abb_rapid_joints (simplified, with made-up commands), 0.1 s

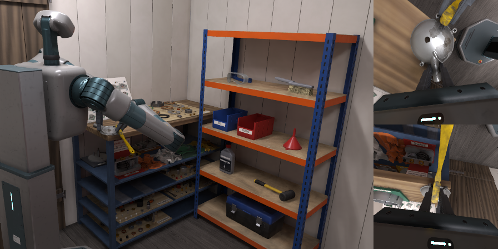R joints 50 24 -62 113 -120 65 -2, 554 90 896, 18 69 -71, -97 25 0, 21. L joints 105 42 -123 115 -90 65 7, 539 235 887, 0 0 -100, -89 -46 0, 26. Torso joints 708. Base. Camera -822 -1152 1470, 84 47 -28, 50 -86 4
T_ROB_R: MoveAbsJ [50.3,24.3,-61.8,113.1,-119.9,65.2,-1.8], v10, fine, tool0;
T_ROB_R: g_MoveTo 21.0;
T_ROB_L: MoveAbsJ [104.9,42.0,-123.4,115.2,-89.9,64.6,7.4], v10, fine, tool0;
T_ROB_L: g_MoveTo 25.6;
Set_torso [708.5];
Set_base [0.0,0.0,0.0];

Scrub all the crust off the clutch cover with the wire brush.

T_ROB_R: MoveAbsJ [47.9,26.6,-62.1,113.4,-120.3,63.3,-4.0], v300, fine, tool0;
T_ROB_R: g_MoveTo 0.3;
T_ROB_L: MoveAbsJ [104.8,42.0,-123.3,115.2,-89.8,64.4,6.8], v20, fine, tool0;
T_ROB_L: g_MoveTo 1.1;
